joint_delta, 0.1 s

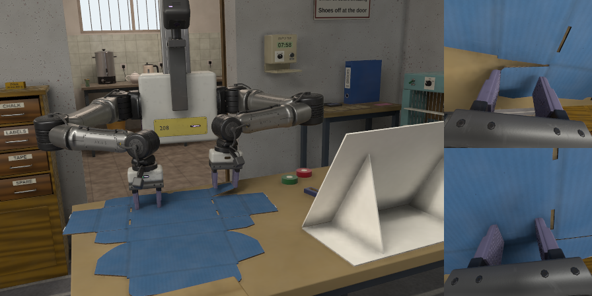R joints 85 32 -90 94 86 -88 61, 550 -128 15, 0 0 -100, 3 -100 0, 50. L joints 90 34 -94 108 90 -83 75, 490 105 34, 0 -6 -100, 3 -100 6, 51. Torso joints 173. Base. Camera 1623 -73 431, -96 15 -24, 16 99 -3

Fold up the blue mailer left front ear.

R492499494498491509501500 L518483517495523484510498 T499 B500500500
